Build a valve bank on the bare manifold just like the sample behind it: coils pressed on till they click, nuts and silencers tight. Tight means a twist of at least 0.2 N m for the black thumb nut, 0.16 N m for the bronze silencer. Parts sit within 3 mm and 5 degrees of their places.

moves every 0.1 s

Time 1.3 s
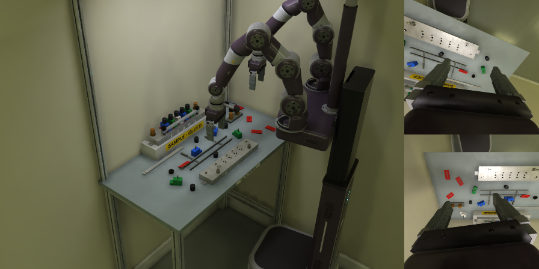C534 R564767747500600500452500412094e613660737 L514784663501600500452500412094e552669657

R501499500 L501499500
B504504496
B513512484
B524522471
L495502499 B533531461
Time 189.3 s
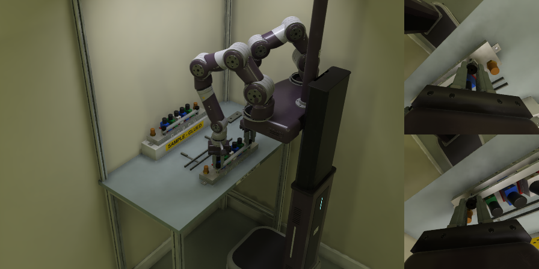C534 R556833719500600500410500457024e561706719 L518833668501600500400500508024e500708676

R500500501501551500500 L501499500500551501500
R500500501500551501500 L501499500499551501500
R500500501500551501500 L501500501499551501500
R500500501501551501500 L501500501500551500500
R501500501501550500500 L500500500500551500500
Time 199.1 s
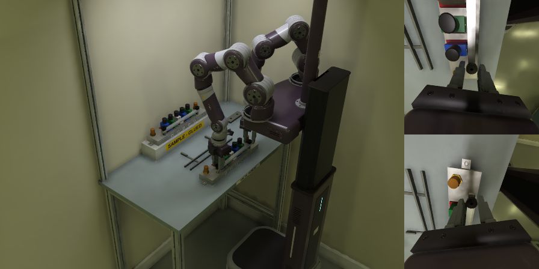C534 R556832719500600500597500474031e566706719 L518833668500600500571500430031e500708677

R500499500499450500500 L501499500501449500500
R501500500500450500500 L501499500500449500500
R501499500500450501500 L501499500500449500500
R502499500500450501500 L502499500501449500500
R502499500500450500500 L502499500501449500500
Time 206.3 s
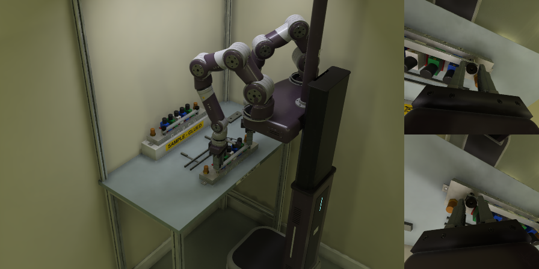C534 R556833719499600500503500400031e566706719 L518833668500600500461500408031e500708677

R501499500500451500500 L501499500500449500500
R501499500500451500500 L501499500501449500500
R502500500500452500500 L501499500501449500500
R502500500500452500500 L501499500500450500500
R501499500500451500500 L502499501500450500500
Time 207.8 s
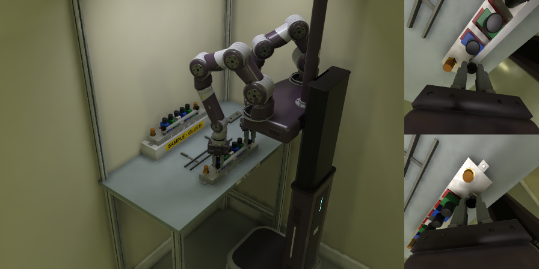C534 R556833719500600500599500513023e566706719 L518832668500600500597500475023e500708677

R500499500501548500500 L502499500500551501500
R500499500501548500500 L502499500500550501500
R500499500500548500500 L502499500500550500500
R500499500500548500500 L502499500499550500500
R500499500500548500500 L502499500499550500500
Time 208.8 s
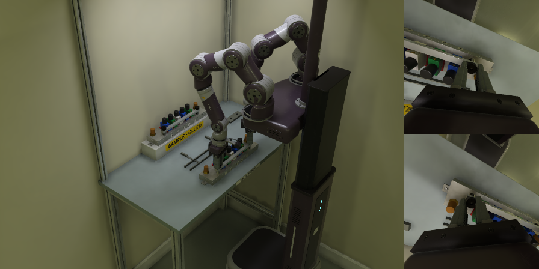C534 R556833719500600500488500401023e565706719 L518833668500600500443500418023e500708677

R500499500501547501500 L502499501499550500500
R500499500501547500500 L502499501499550501500
R500499500500548500500 L502499501500549501500
R500499500500546500500 L502499501500548500500
R500499500500538500500 L502499501500539500500
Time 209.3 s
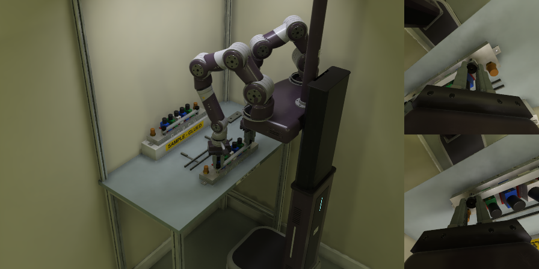C534 R556833719500600500416500446023e564706719 L518833668500600500400500496023e500708677

R500499500500529500500 L502499501500529500500
R500499500500525500500e504500499 L502499501500525500500e499500500
R500499500500524500500 L502499501500524500500
R500499500500524500500 L502499501500524500500
R500499500500524500500 L502499501500524500500
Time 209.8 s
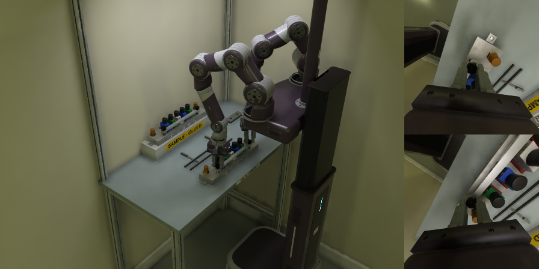C534 R556833719500600500400500491023e565706719 L518833668500600500410500543023e500708677

R500499500500524501500 L502499501500524500500
R500499500500523501500 L502499501500523501500
R500499500500517501500 L502499501500518501500
R501499500500500500500 L501499500500500500500
hold
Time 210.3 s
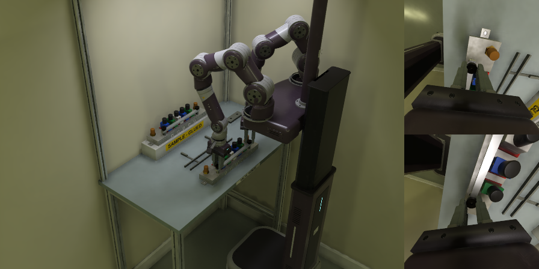C534 R556833719500600500401500514023e566706719 L518833668500600500422500562023e500708677

hold
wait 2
R501499500500501500500
R501499500500507500500
R501499500500513500500
R501499500500515500500
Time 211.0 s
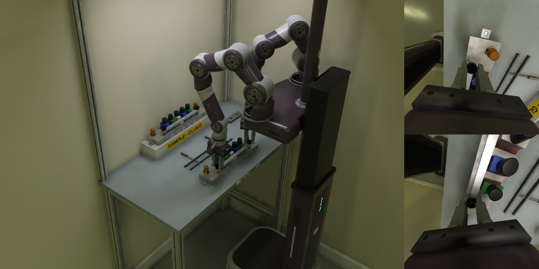C534 R556833719500600500403500524023e566706719 L518833668500600500421500562023e500708676

R501499500500516500500
R501499500500516500500
R501499500500516500500
R501499500500516500500
R501499500500516500500
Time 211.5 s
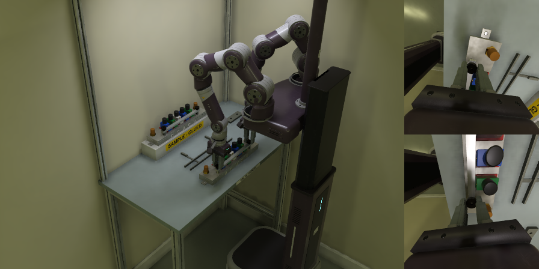C534 R556833719500600500414500552023e566706719 L518833668500600500421500561023e500708676

R501499500501516500500
R501499500501515500500
R501499500500512500500
R501499500500508500500
R501499500500497500500
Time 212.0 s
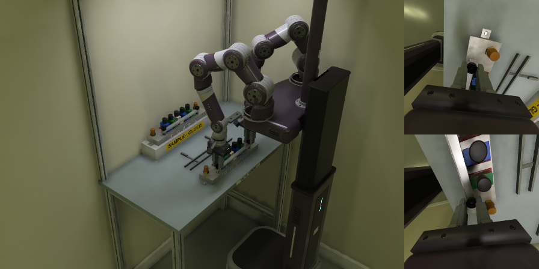C534 R556833719500600500428500569023e565706719 L518833668500600500421500561023e500708676

hold
hold
hold
hold
R501499500500503500500 L501499500500504500500
R501499500500507500500 L501499500500507500500
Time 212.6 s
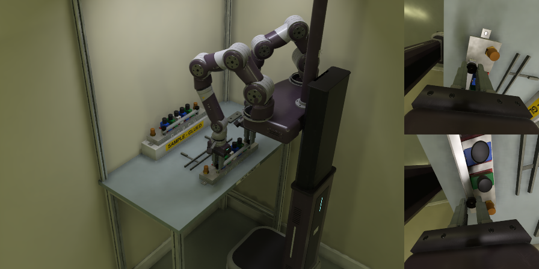C534 R556833719500600500426500567023e565706719 L518833668500600500422500562023e499708676

R501499500500508500500 L501499500500508500500
R501499500500507500500 L501499500500506500500
hold
hold
L501499500500502501500
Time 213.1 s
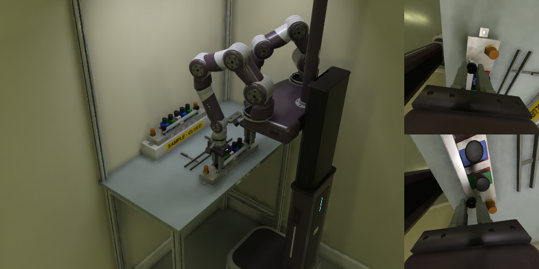C534 R556833719501600500432500573023e565706719 L518833668501600500426500567023e499708676

hold
hold
R501499500500501500510 L501499500500501500510
hold
hold
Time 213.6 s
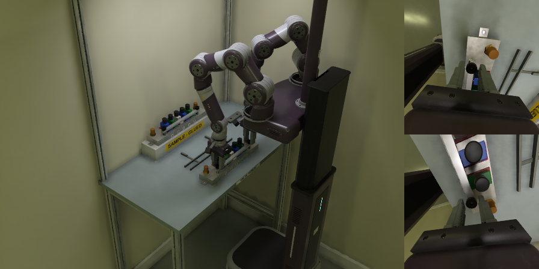C534 R556833719501600500432500574033e565706719 L518833668500600500427500568033e500708676

R502500500
R502499500
R501492500501500501500 L502494500500498500500
R501487501501497501500 L502490500500493500500
R502489501501484500500 L501489500500482500500
R501492502500471499505 L500491500500470500500
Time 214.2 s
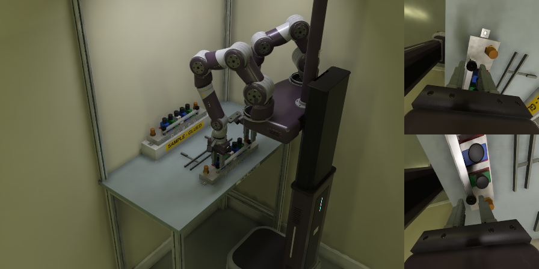C534 R556829719500600501425499566033e564702718 L518829668500600500418500558033e500705676

R500494503500462499500 L499492500500461500500
R500495505499457500500 L498492500500456500505
R500496505499455500500 L497492500501454500500
R500496505499455499500 L497493500501453500500
R501497505499455499500 L496494499500454500500
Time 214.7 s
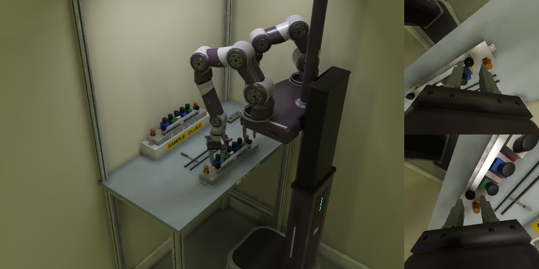C534 R556826721500600500400500490038e562699721 L516825668500600500402500478038e501700675

R500497505499455500500 L495495499500454499500
R501497504500455500500 L495496500500454499500
R501497504500455500500 L495497500500454500500
R500498505500455500500 L496497500500454500500
R500498505500455500500 L495497500501453500500
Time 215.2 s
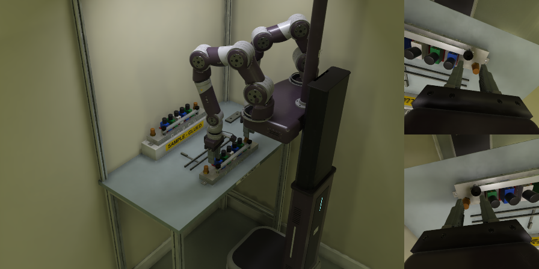C534 R556825724500600500444500417038e565699724 L513824668501600500456500410038e500698673

R500498505500455500500 L494498500501454501500
R500498505500455500500e501499503 L494499499500454500500
R500498505500455500500e499499503 L494499499500454500500
R500498505500455500500e499499504 L494500500500454500500
R500498505500455500500e499500503 L494500500501454500500
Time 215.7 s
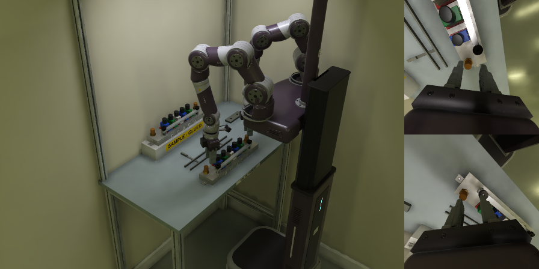C534 R555824727500600500529500404038e564698726 L509823668500600500542500409038e499697672

R500499505500455500500e499500503 L495500500501454500500
R500499504500455500500e499500504 L495501499500454500500
R500499505499455500500e499500504 L494503499500454500500
R501500505500455500500e499500505 L495504500500453500500
R501500505500455500500e500501504 L497505500500454500500
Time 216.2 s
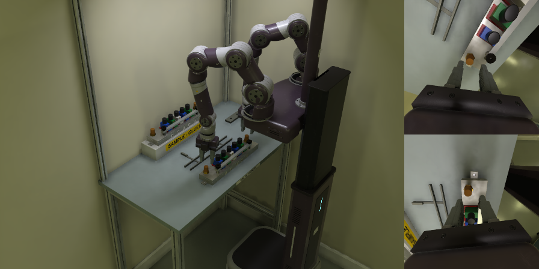C534 R555824730500600500592500462038e563698728 L505825668501600500597499477038e497698670

R500501505500455500500e499501505 L498506500501459501500
R500502505500455500500e474501507 L498506500501465501500e500504499
R501503504500456500500e499504504 L500504500500474500500e497506501
R501506504499452502500 L500503500500483500500
R501506503499458501500 L502501500500492500500
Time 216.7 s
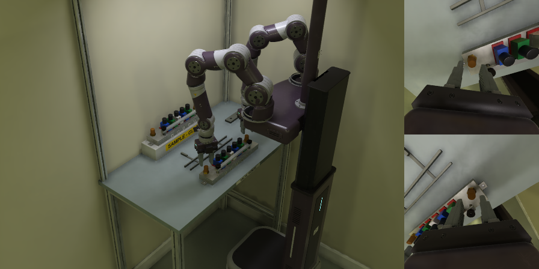C534 R554826732500600500589500546038e563700731 L504829668500600500594500535038e496702670

R501504501500466500500
R501503500500475501500
R501502500500484501500e502502499
R501501500500493500500e470500504
R501500500500498500500e469499504
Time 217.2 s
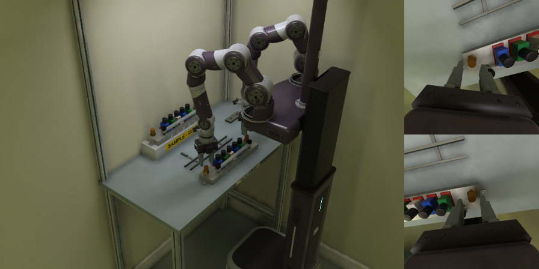C534 R554828733500600500562500578038e563701731 L504828668500600500593500537038e496702670

Re470498504
Re470498504
hold
hold
hold
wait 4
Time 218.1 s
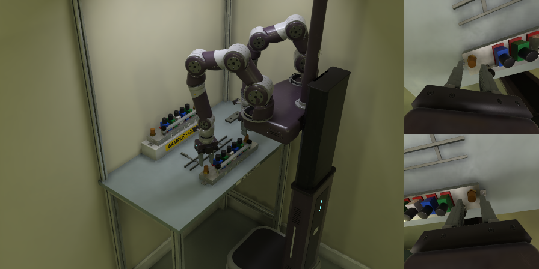C534 R554828733500600500562500579038e563702731 L504828668500600500593500536038e496702670

R501505500500501500500 L502505500
R502512500 L502512500
R502517500500501500500 L502517500
R501519500 L502519500
R501516500 L501516500
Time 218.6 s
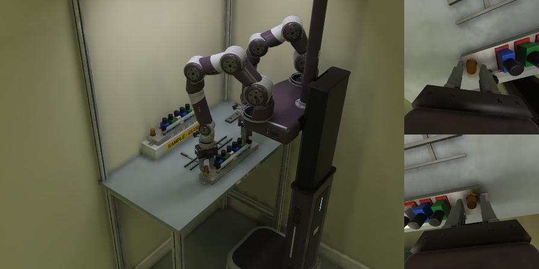C534 R554836733501600500563499578038e562709731 L504837668501600500593499536038e494709671

R502513500 L501513500
R501509500 L502509500
R501506500 L501506500
R500503500
L501500500
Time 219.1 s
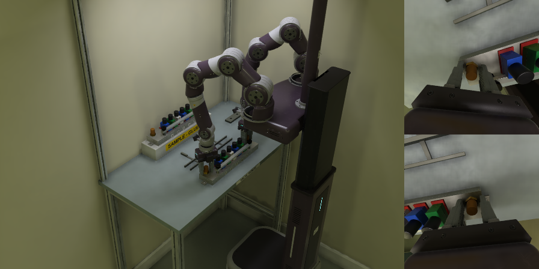C534 R554841733501600500563500578038e563714731 L504841668500600500593500536038e493714671

hold
R501499500500501501462 L501499500500500500462
hold
R501499500500500500500
hold
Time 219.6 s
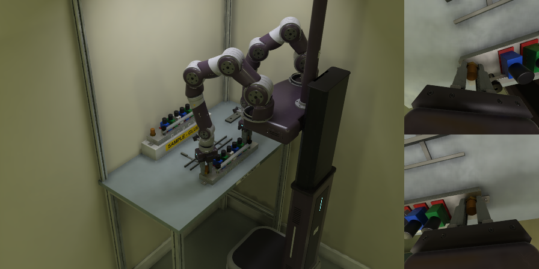C534 R554841733500600500564500577024e563714731 L504841668501600500593499536024e493714671

hold
hold
R501499500500523500500 L502499500500521501500
R501499500500545500500 L502499500500543501500
R501499500501552500500 L502499500499550500500
R501499500501553500500 L502499500499550500500
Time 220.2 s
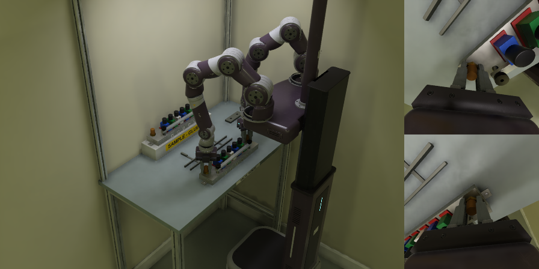C534 R554841733500600500594500533024e563714731 L504841668500600500599500486024e493714671

R501499500501553500500 L502499500500550500500
R501499500501553500500 L502499500500550500500
R501499500501553500500 L502499500500551501500
R501499500501553500500 L503499500500551501500
R501499500501553500500 L503499500499550500500
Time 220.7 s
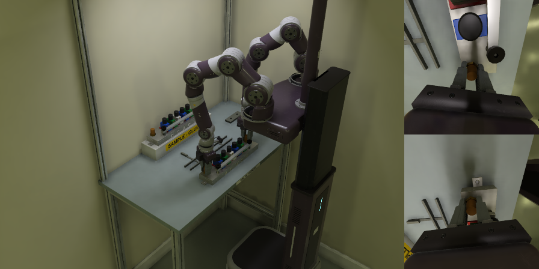C534 R554841733500600500576500435024e564714731 L504841668500600500545500411024e493714671

R501499500501552500500 L503499500499550500500
R501499500501552500500 L503499500500550500500
R501499500501553500500 L503499500499550500500
R501499500501553500500 L503499499499551500500
R501499500501552500500 L503499499499551500500
